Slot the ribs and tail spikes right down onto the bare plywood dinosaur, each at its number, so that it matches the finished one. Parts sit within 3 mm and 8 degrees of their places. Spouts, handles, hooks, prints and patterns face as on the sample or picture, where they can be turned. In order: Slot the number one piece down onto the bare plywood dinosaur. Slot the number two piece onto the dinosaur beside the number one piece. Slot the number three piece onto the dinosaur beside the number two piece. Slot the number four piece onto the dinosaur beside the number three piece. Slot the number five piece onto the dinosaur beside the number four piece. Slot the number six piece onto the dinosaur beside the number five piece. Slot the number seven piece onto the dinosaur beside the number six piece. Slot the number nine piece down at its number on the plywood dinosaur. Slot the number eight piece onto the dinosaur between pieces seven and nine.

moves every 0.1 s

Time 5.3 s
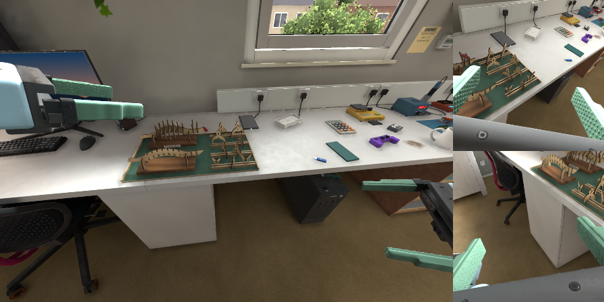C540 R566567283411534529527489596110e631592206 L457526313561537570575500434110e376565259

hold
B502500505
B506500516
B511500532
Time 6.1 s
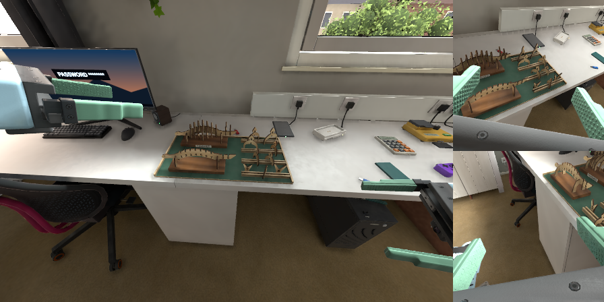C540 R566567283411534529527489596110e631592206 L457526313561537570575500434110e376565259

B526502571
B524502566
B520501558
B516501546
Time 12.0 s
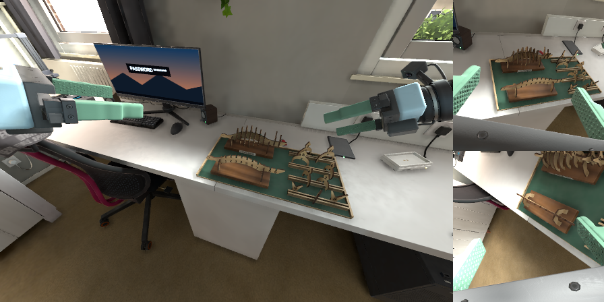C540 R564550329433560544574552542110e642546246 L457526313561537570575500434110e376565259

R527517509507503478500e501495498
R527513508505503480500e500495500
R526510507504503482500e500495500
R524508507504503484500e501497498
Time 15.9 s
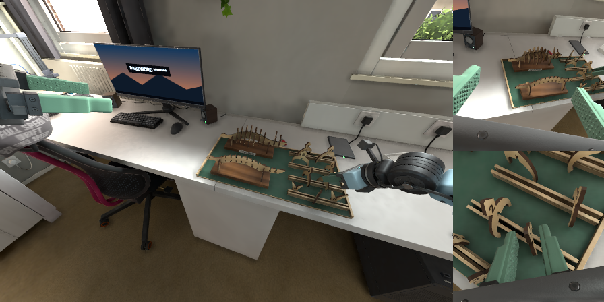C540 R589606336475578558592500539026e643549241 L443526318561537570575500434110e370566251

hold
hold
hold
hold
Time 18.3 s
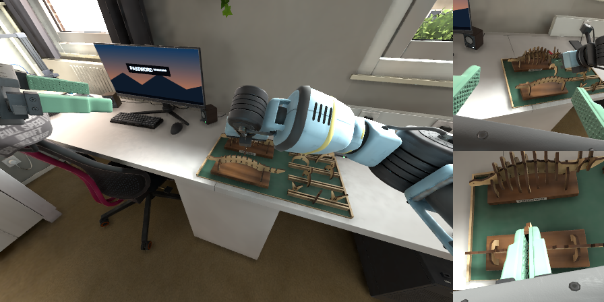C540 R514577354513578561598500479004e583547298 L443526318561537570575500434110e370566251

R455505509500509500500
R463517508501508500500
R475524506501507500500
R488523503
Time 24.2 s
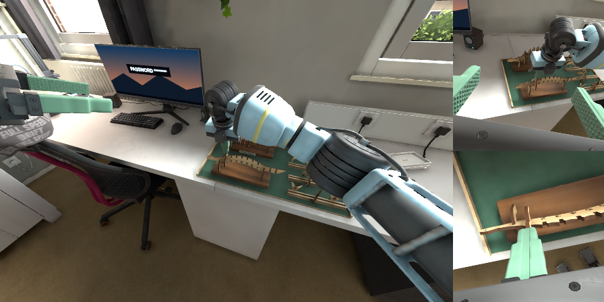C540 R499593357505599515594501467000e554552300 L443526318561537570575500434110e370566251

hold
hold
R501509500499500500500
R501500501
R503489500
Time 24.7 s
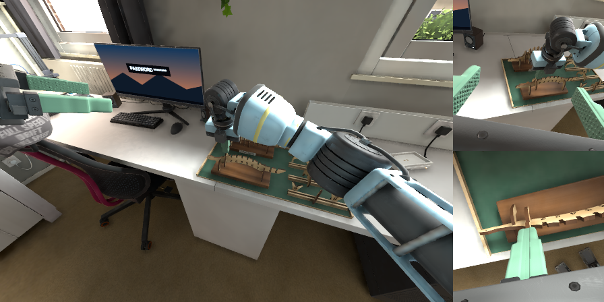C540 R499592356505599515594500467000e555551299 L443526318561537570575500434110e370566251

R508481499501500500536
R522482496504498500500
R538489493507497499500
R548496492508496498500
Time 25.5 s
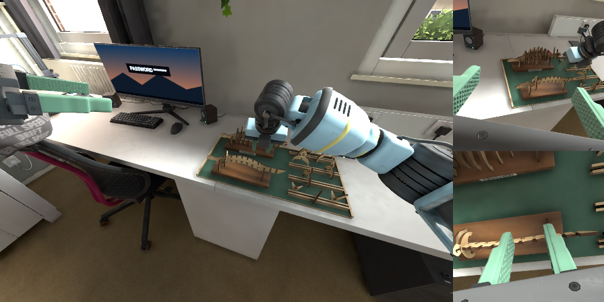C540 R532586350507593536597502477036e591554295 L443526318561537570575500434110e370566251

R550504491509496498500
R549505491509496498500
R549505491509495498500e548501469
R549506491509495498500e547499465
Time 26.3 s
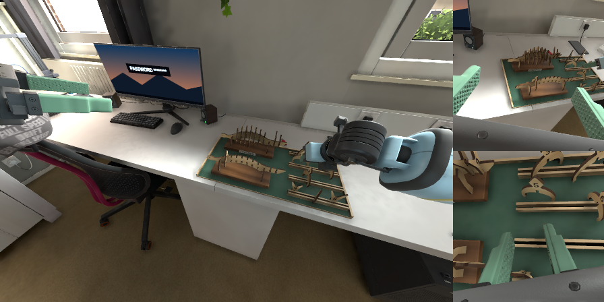C540 R572592343506579561600500490036e630555266 L443526318561537570575500434110e370566251

R521511496504497499500
R511507498502499499500
hold
hold
hold
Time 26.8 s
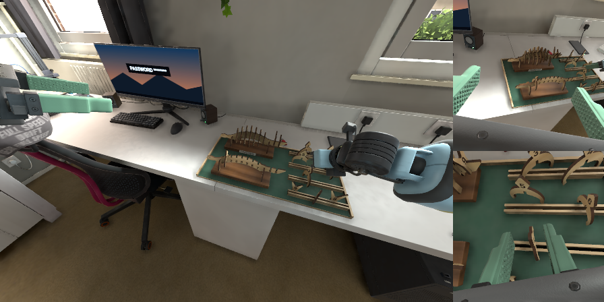C540 R576594342505577563600500492036e634556260 L443526318561537570575500434110e370566251

R499515500500500500490
R499528500
R500527500
R500517500
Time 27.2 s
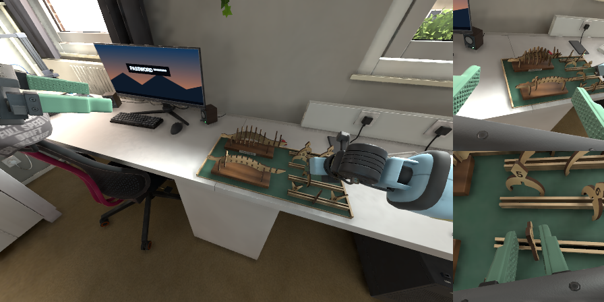C540 R576603342505577563600500492026e634559260 L443526318561537570575500434110e370566251

R500508499
hold
hold
R500500500500500500474
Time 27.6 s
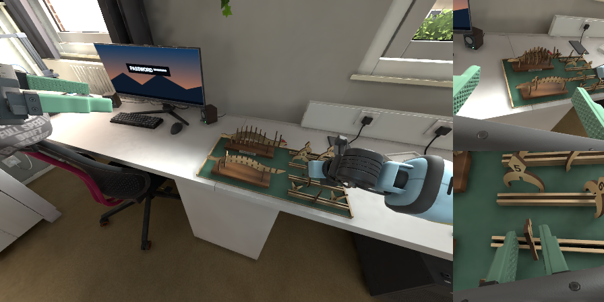C540 R576605342505577563600500492026e634559259 L443526318561537570575500434110e370566251

hold
hold
hold
R500498500
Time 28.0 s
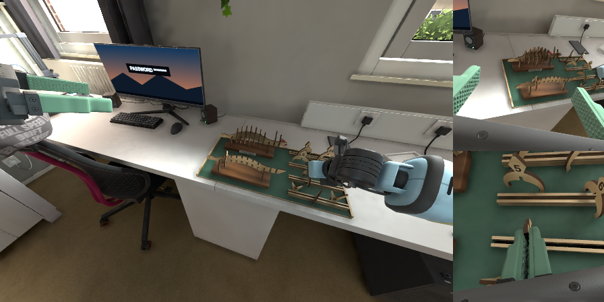C540 R576605342505577563600500492004e634559259 L443526318561537570575500434110e370566251

R500489500
R499478501
R493467502500501501500e496488509
R484461503500502501500
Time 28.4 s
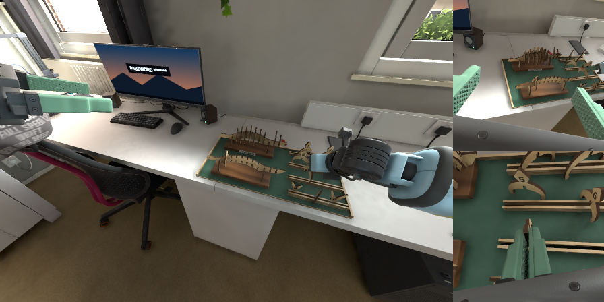C540 R575596342505577563600500492004e633557261 L443526318561537570575500434110e370566251

R472463505500504500500
R462470506499504500500
R457477508500504500500
R454482508500505500500
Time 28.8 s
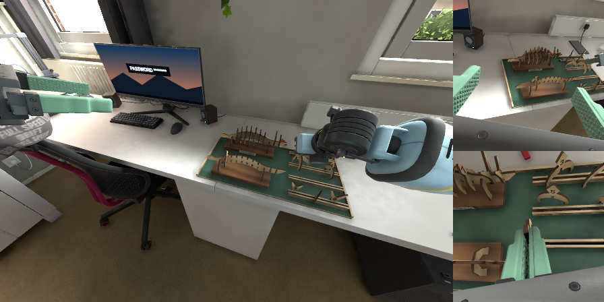C540 R560583345508578563599500486004e623555275 L443526318561537570575500434110e370566251

R452486508500505500500e458495537
R452488509500504500500
R452490509500504500500
R451492509500504500500
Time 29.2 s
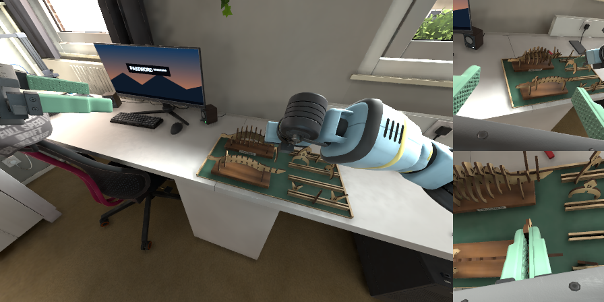C540 R540578349513578561598500480004e604553289 L443526318561537570575500434110e370566251

R450495508500504500500e451488523
R450497508501504500500e452482519
R451499508501504500500
R452504508500504500500e451491511
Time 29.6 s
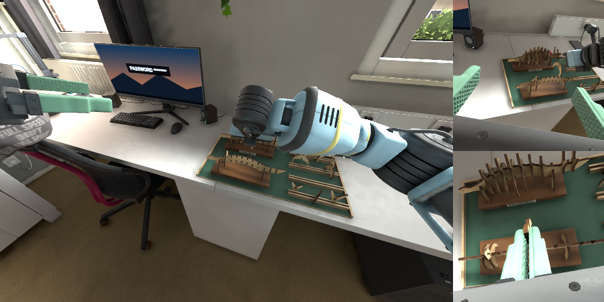C540 R521576352516577561597500474004e582548298 L443526318561537570575500434110e370566251

R458513507500504500500e457492507
R466519506501503500500e464498504
R480522504500502501500
R492519502
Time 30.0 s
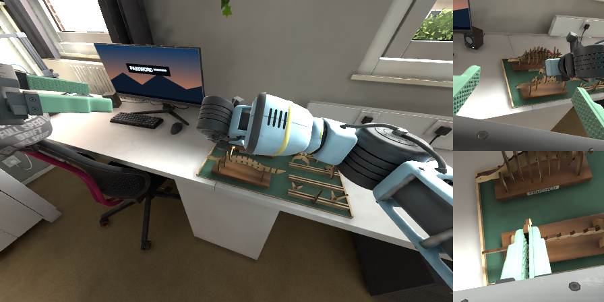C540 R504583355520578560595500468004e567547300 L443526318561537570575500434110e370566251

R499511500
hold
R500500500
hold
R500501500
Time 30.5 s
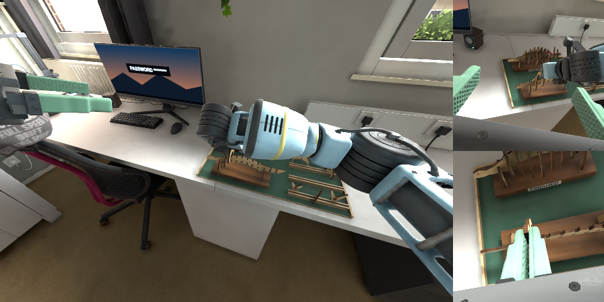C540 R504586355520578560595500468004e567549300 L443526318561537570575500434110e370566251

R501504500
R501507500500500499500
R501510500
R500511500
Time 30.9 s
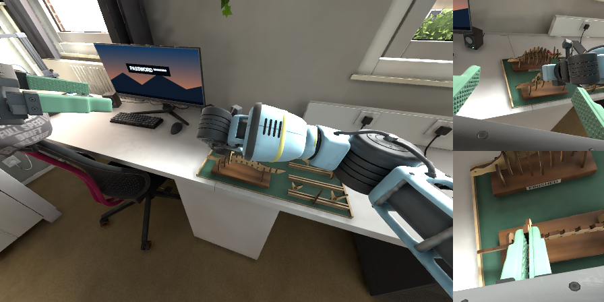C540 R504588355520578560595500468004e567550300 L443526318561537570575500434110e370566251

R501513501499500501500
R501514501498500501500
R502513501
R501511501499500500500
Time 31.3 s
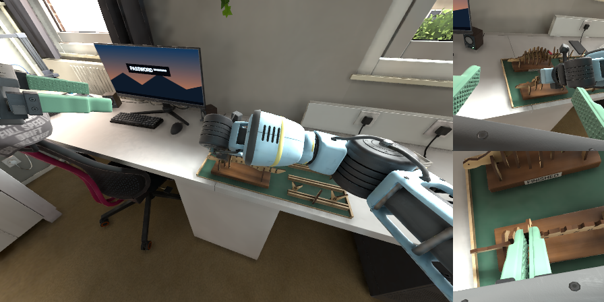C540 R504593355519579559595500468004e567553300 L443526318561537570575500434110e370566251

R501506501
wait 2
R500502500
R500500500500500500510
R500500500500500500506
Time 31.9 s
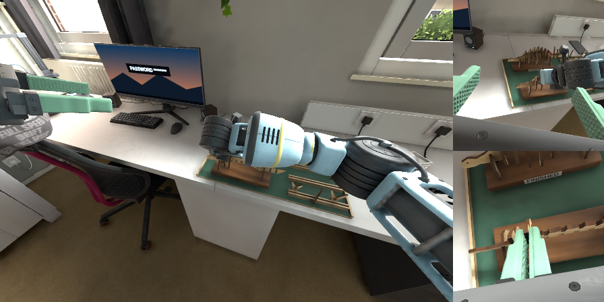C540 R504594355519579559595500468008e567553300 L443526318561537570575500434110e370566251

R500499500
hold
R499497500
R500487500
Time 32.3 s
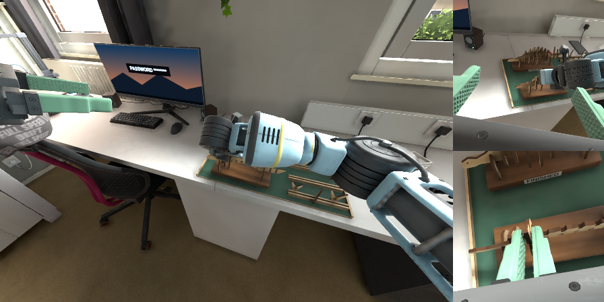C540 R504594355519579559595500468010e567553300 L443526318561537570575500434110e370566251

R504475501500501500526
R519470505500507500500
R535472509499514500500
R547482513499518501500
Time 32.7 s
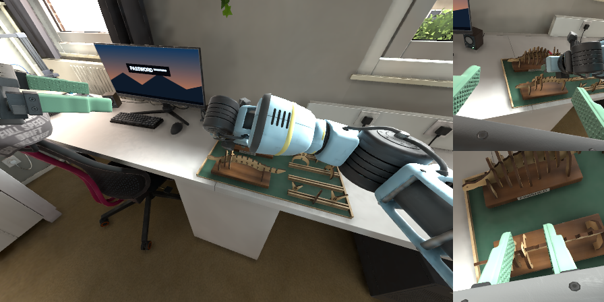C540 R509584356523579557593500462036e570548300 L443526318561537570575500434110e370566251

R553493515500518501500
R556502515499518500500
R556505515499518500500
R555506515500518500500
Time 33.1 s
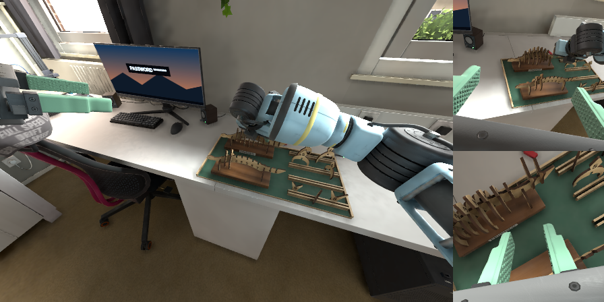C540 R535582363538580547577500436036e580547299 L443526318561537570575500434110e370566251

R555507514500518500500
R555507514500517500500
R555506514500517500500
R554507514499518501500
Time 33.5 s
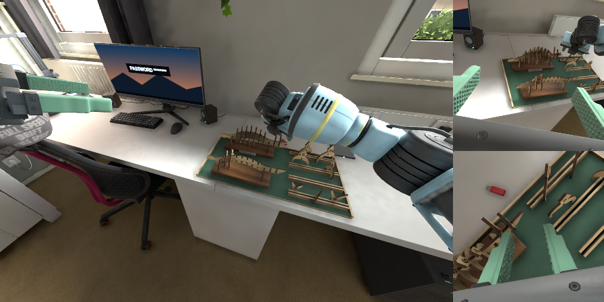C540 R556584369548580537560500420036e587548297 L443526318561537570575500434110e370566251

R553508514499518501500
R551510513500517500500
R547511512500516500500
R536513509500513500500
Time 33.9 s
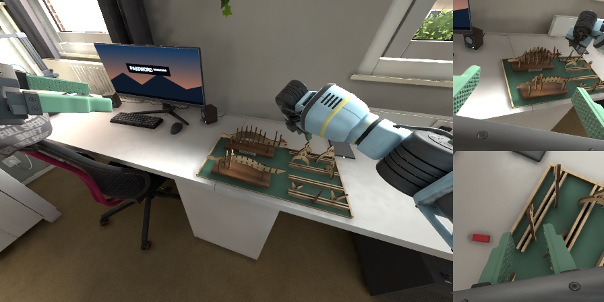C540 R580589375555581520535500406036e587549297 L443526318561537570575500434110e370566251

R524514506500509500500
R511509503
R503503501500501499500
hold
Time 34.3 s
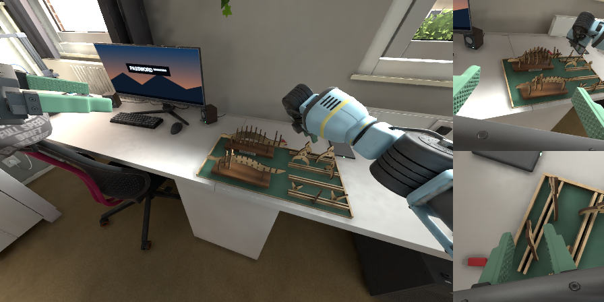C540 R587592377557581515527499404036e585550297 L443526318561537570575500434110e370566251

hold
R499514502501500501490
R499528503
R500528502500499500500
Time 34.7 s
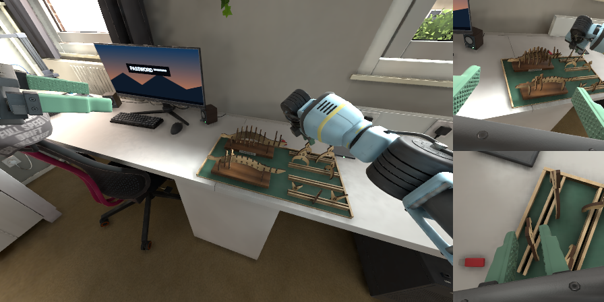C540 R587596378556581516527500404026e584553297 L443526318561537570575500434110e370566251

R500516501
R500507500
hold
hold
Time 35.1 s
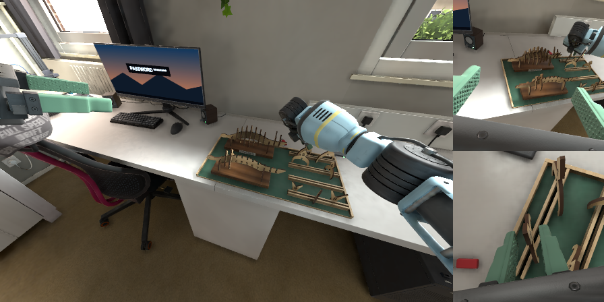C540 R587603378556581516528500404026e584555297 L443526318561537570575500434110e370566251

R499500501500500500474
hold
hold
hold
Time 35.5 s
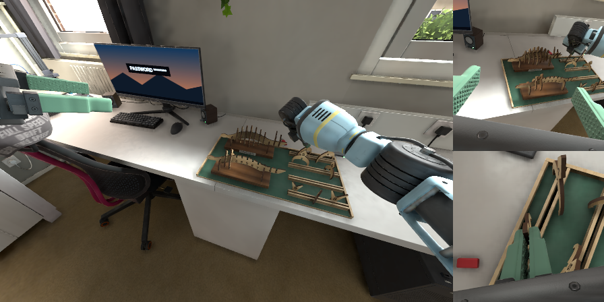C540 R587603378556581516528500404004e583555297 L443526318561537570575500434110e370566251

R500498500
R500487500
R498475499500499500500
R486467495500494500500
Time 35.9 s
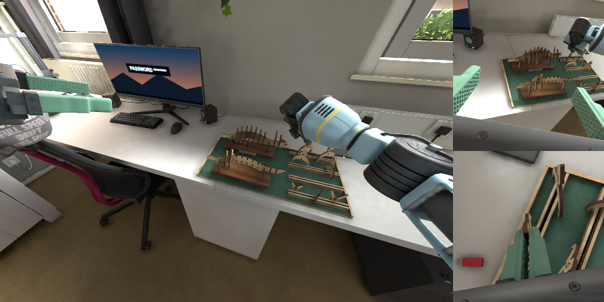C540 R586597378556581517528500404004e584552297 L443526318561537570575500434110e370566251

R472466491500489500500
R462469488500486500500
R456473487499485500500e504486499
R453477486499484500500
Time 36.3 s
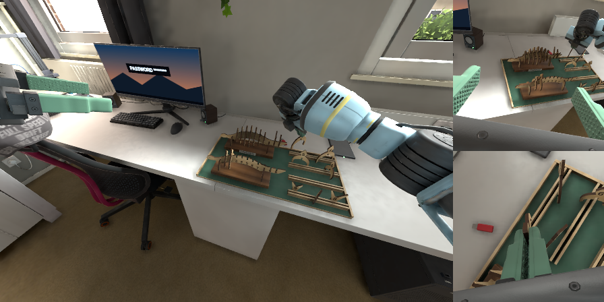C540 R571584373552581527546500411004e589547296 L443526318561537570575500434110e370566251

R451479485500483500500
R450481484500483500500e492488503
R450481485500484500500e489483503
R449483484499484501500e487485503
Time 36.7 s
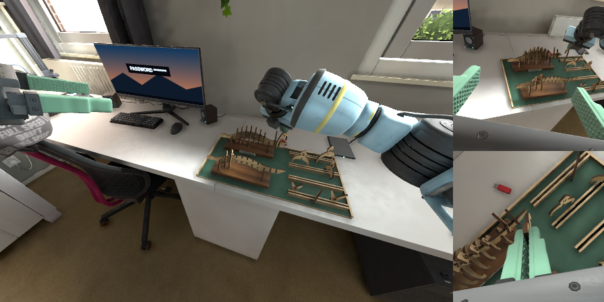C540 R550576367544580540567500425004e586542297 L443526318561537570575500434110e370566251

R449486484499484501500
R449488484500483500500e484489503
R447492483500483500500e480484503
R447499483500484500500
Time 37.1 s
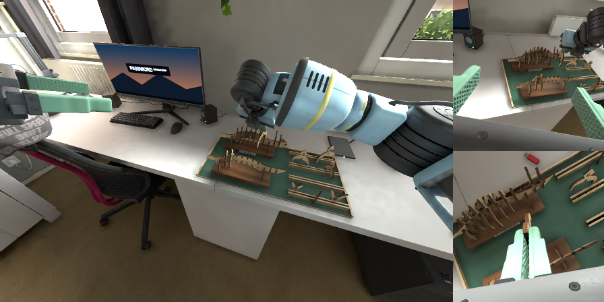C540 R531571360534581548581500442004e579536298 L443526318561537570575500434110e370566251

R450508484500484500500
R460523487500484500500
R471531491500486501500
R484531495499491501500
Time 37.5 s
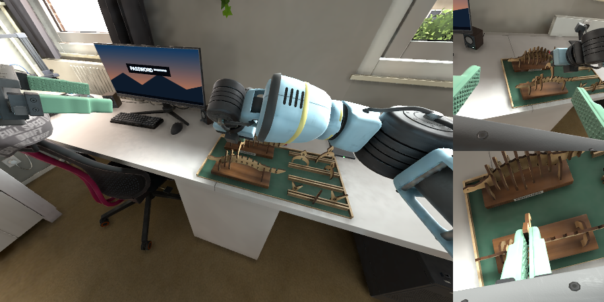C540 R511578354521581555593500464004e572540300 L443527318561537570575500434110e370566251

R494524498500495500500
R499512500500498500500
R500504500
hold
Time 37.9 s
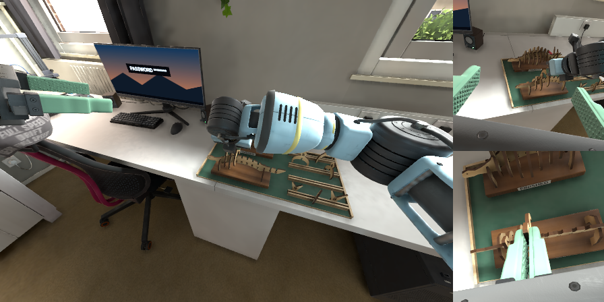C540 R509585353519581556595500468004e572543300 L443526318561537570575500434110e370566251

hold
R500503500
R500507499
R501510499
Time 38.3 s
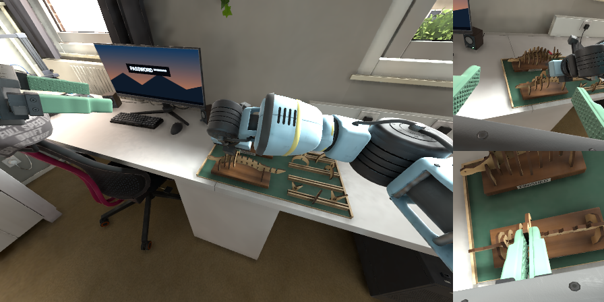C540 R509587353518581556595500468004e572544300 L443526318561537570575500434110e370566251

R501511500
R501513501499500500500
R501514502498500500500
R502514502498501500500
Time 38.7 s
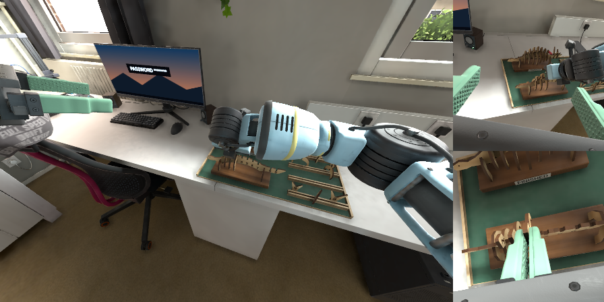C540 R509591353518582554595500468004e573547300 L443526318561537570575500434110e370566251

R502513501498501501500
hold
hold
R501502500
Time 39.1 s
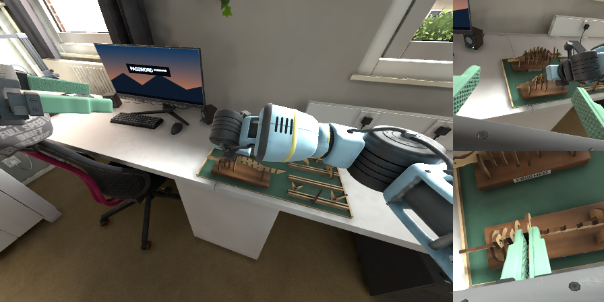C540 R509593353518582554595501468004e573548300 L443526318561537570575500434110e370566251

R500500500500500500510
R500499499500500500506
hold
hold
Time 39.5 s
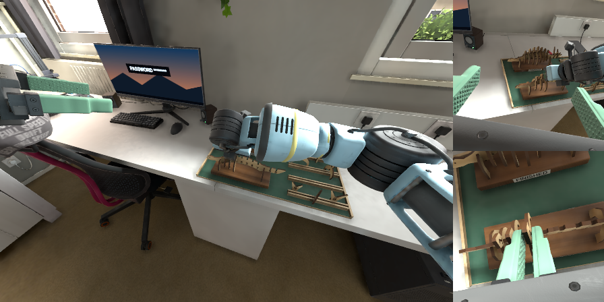C540 R509593353518582554595501468010e573548300 L443526318561537570575500434110e370566251

R499498500
R500489501
R502477501500501500526
R512468502501506499500
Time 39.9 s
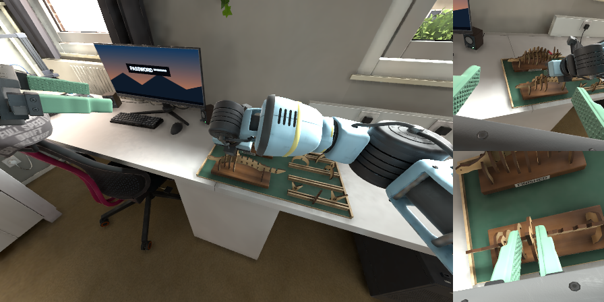C540 R510586353519582554594501466025e573545300 L443526318561537570575500434110e370566251

R524467504501511499500e507479499
R538478507501514498500
R549492509501515498500
R553501510501516498500
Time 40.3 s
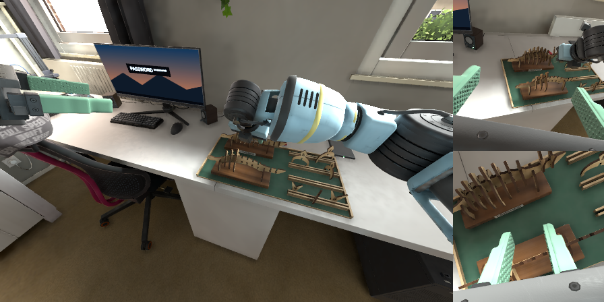C540 R524579356530581551587499450036e579540299 L443527318561537570575500434110e370566251

R553504510502516498500
R552506509502515498500
R553506509501515498500
R553505509501515498500
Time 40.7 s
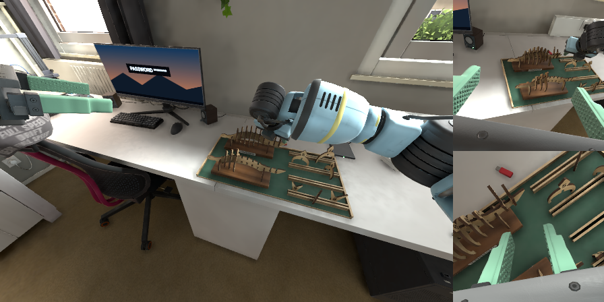C540 R547581360543579544573498432036e590541296 L443527318561537570575500434110e370566251

R552505509502516498500
R552506508502516498500
R552506509501515498500
R552505509501515498500e512499495
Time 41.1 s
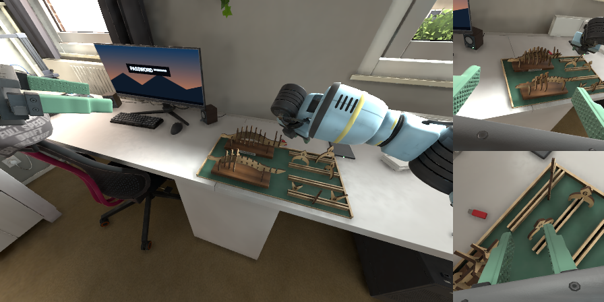C540 R572583364555577533553498415036e597543293 L443527318561537570575500434110e370566251

R552505508501515497500
R552504508502515497500
R551506508502515498500
R548507508502515498500
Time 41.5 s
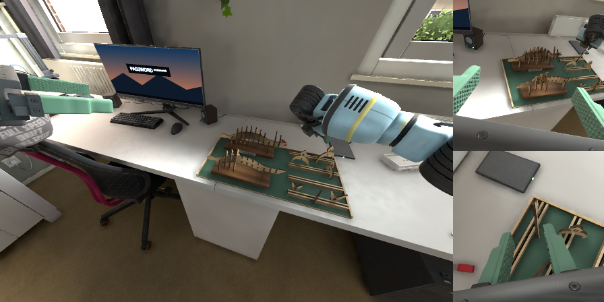C540 R594586368564574521532499405036e601544291 L443527318561537570575500434110e370566251

R543510507501513498500
R531513505501510499500
R519514503501508499500
R508509501
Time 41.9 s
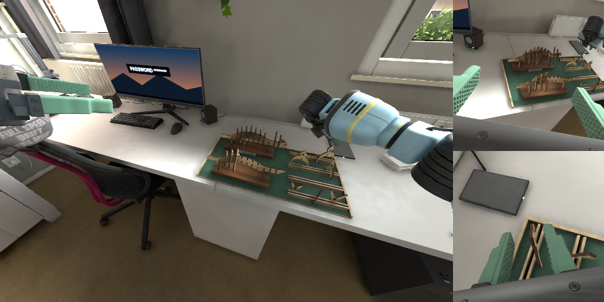C540 R606591370568573512518500402036e599547292 L443527318561537570575500434110e370566251

hold
hold
hold
R501515500500500500490
